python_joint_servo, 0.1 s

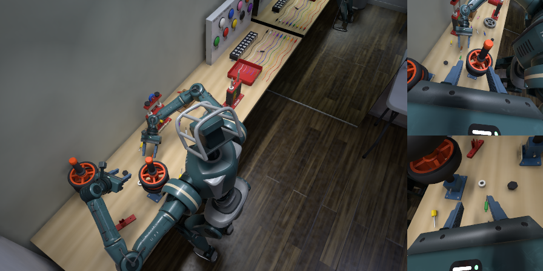R joints 94 27 -115 88 -29 47 -85, 437 23 128, -27 72 -64, 94 35 0, 56. L joints 43 94 -8 114 147 -85 137, 316 277 419, 14 -76 -63, -98 -18 -1, 54. Torso joints 371. Base. Camera -317 572 1521, 33 -49 -81, -84 -54 -1
right.servo_j([1.635, 0.471, -2.006, 1.528, -0.501, 0.813, -1.485])
right.gripper.move(0.056)
left.servo_j([0.749, 1.640, -0.135, 1.997, 2.562, -1.475, 2.386])
left.gripper.move(0.054)
torso.move(0.371)
base.move(0.000, 0.000, 0.000)

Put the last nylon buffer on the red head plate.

right.servo_j([1.594, 0.282, -1.994, 1.377, -0.504, 0.840, -1.494])
left.servo_j([0.757, 1.626, -0.132, 1.995, 2.553, -1.484, 2.399])
